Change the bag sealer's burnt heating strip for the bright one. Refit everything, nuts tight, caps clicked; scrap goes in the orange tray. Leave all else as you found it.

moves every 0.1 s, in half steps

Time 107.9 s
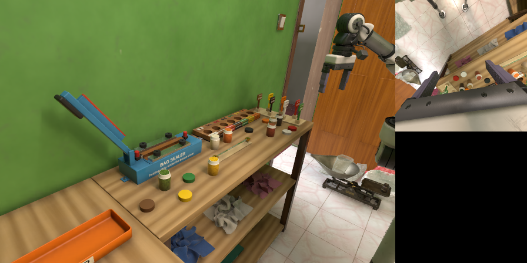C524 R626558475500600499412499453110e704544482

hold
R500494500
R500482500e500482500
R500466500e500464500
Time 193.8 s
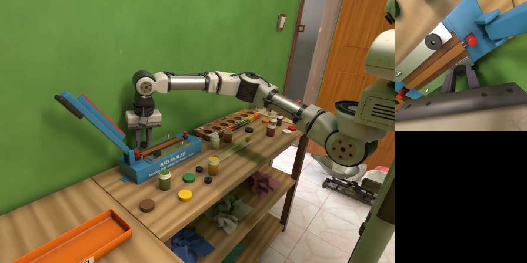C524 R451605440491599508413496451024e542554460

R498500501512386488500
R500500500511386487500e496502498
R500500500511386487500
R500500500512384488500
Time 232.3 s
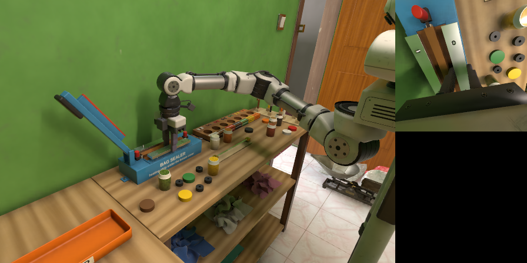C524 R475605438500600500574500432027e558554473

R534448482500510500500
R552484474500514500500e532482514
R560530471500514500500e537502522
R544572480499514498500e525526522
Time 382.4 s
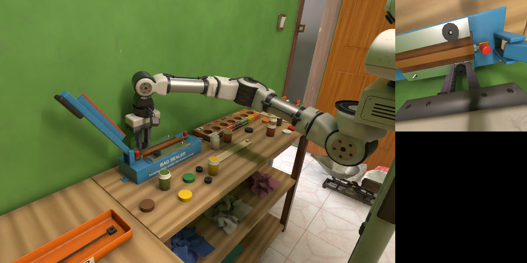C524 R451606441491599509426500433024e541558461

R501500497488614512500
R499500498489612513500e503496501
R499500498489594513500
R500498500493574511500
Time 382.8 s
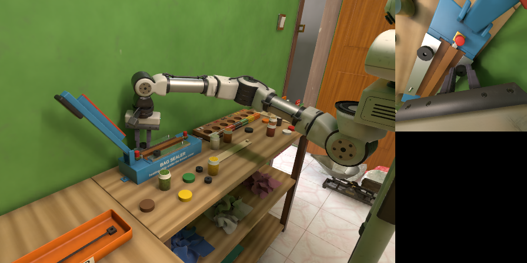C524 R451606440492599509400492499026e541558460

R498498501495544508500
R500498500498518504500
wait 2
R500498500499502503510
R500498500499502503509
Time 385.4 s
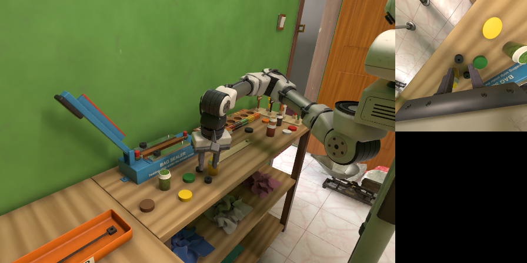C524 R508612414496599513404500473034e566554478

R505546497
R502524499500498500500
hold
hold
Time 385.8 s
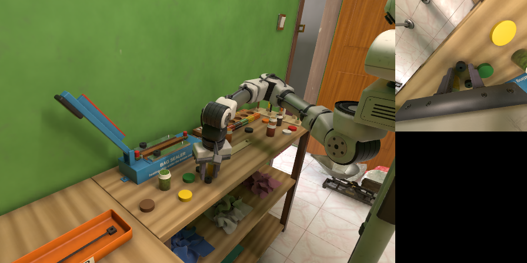C524 R509618414496599512405500470034e566558479

hold
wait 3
R498508501
R500516500
R500520500
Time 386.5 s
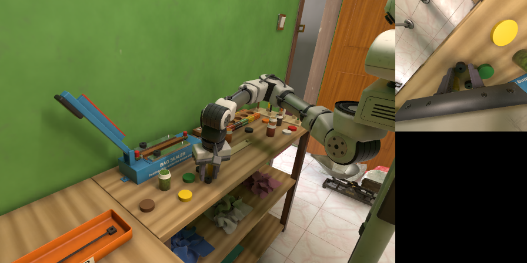C524 R509620414496599512404500470034e565559479

R500516500e501502502
R500510500
hold
hold
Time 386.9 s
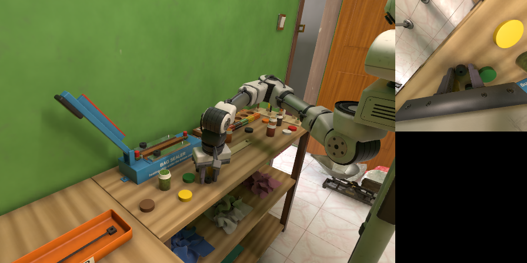C524 R509622414496599512404500470034e565559479

R500500500500500500480
hold
hold
hold
hold
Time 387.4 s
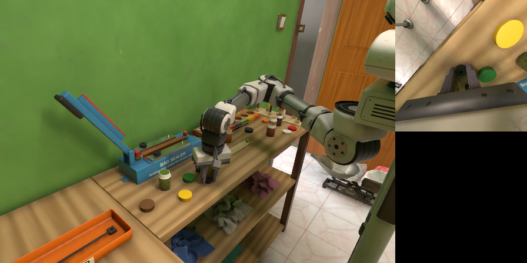C524 R509623414496599512404500470025e565559479

hold
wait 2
R499476498500496500500
R498448501500492500500
R493420509500486500500
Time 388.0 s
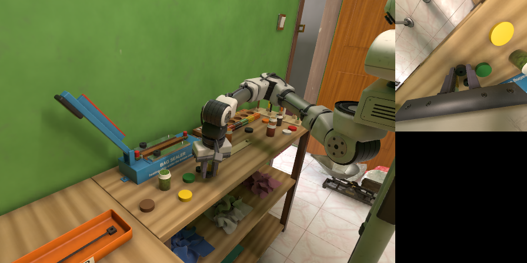C524 R509615414495599512406500466025e566557479

R486406515500482500500e515462498
R470416536500478500500e519470500
R452436559500476500500e516488504
R440464575500478500500e508506505
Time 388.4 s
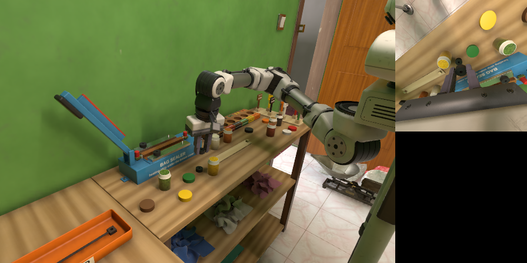C524 R501598424493599510413499451025e570552479

R434484584500480500500e504514507
R433498587500480500500e500514504
R431500588500482500500
R430502586501482502500
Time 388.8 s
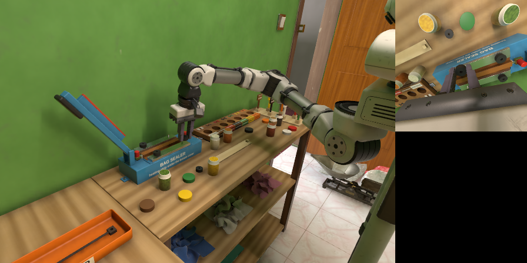C524 R486597443492599508421499439025e569555479

R432504585503482501500
R434506584503480501500e475508489
R440510578502482499500e474506488
R456520555503486501500e479510492
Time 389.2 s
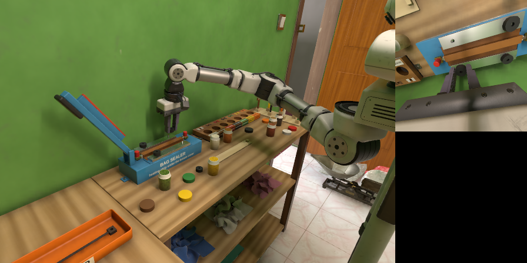C524 R473599460491599508430499429025e564558478

R475526529503490501500
R490518511
R498508504
hold
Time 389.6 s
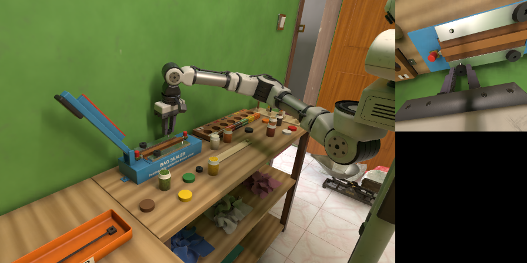C524 R471602463491599508432500426025e562560477

hold
R499500498
hold
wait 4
R502502499
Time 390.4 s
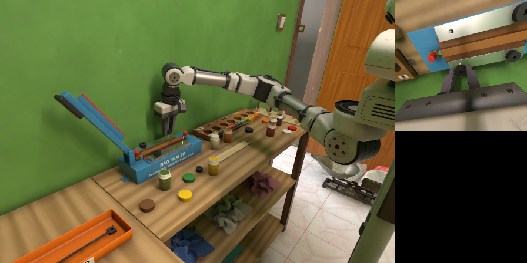C524 R470602462491599508432500426025e562560477

R502508499
R501514502
R500516500
R500514500
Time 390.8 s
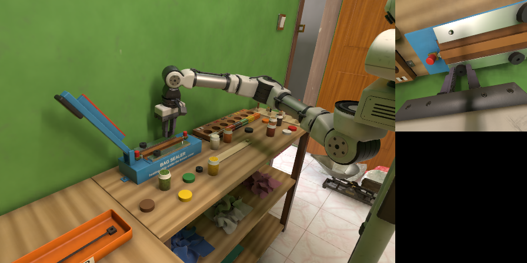C524 R471605463491599509432500427025e563561478

hold
R499502498
hold
hold
R499502498496548505500
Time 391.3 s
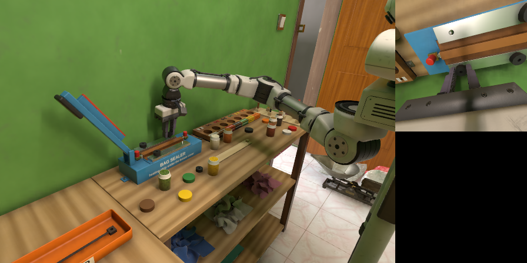C524 R471605463491599509429500430025e563561478

R499504498492596510500e499496498
R499502498489612513500
R499502498488614514500e504500502
R499502498489616516500
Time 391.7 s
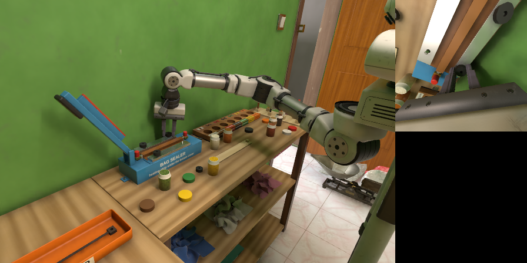C524 R471605463493599509400492506025e562560477

R499502498490616515500e507498503
R499502498491616517500
R499502498492608514500e507498503
R499502498496568509500
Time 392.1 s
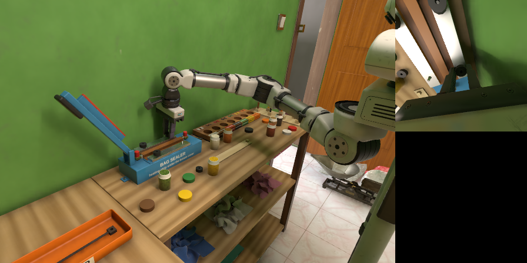C524 R471605463492599508436489576025e562560477

R499500498500526504500
hold
R499500498501500502500
R499500498501498502510
R499500498501500502509
R499500498501500502500
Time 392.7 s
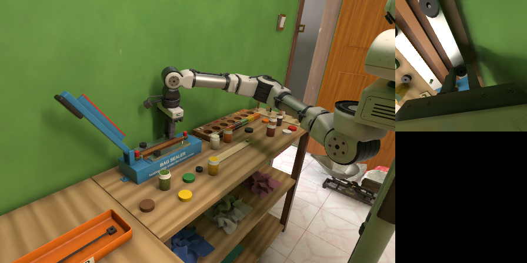C524 R471605463492599508440489579025e562560477

hold
hold
hold
R501500502500492500500
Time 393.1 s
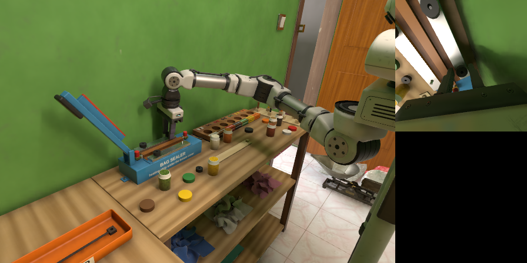C524 R471606462491599509440488579034e562560477

R500500500504456495500
R500500500507418491500e500500500
R500500500508400490500
R500500500508398490500
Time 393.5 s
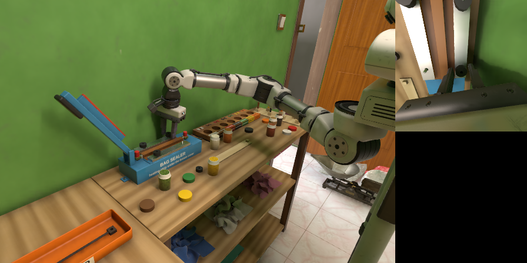C524 R471605462491599508408489538034e563561478

R500500500510398489500e500502500
R500500500510398489500
R500498500508396490500e500498500
R499500498508396490500
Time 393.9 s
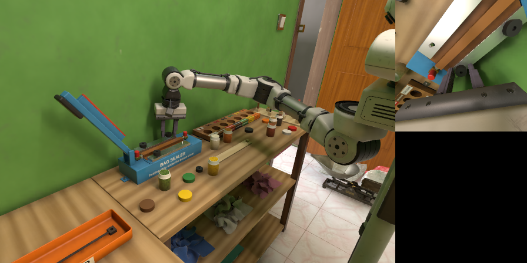C524 R471605462491599509407495462034e563561478

R500500500510396489500e500500500
R500500500510396489500
R500498500508398490500e500498500
R500500500507398489500
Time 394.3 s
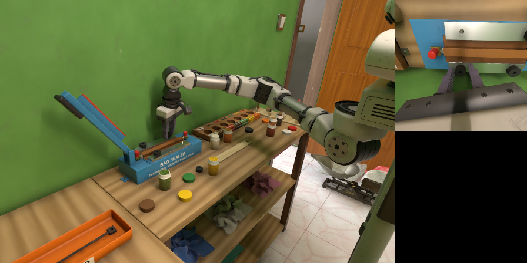C524 R471605462490599508461504408034e563561478

R500498500510398489500
R499500498510396489500e500502500
R499500498510396489500
R500498500508404490487e500500500
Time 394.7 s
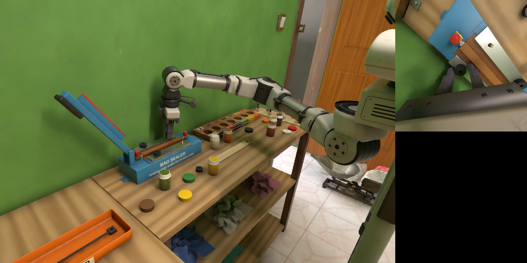C524 R471605462491599508537511408034e562562478

R500500500506440494500
hold
hold
R500500500499500498500
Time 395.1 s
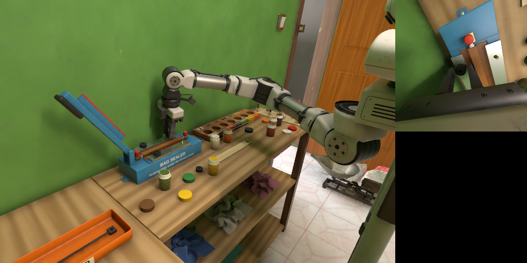C524 R471605462490599509560513421026e562562478

hold
R502500499498506501500
R502500499496544505495e503496501
R502500499493582509500
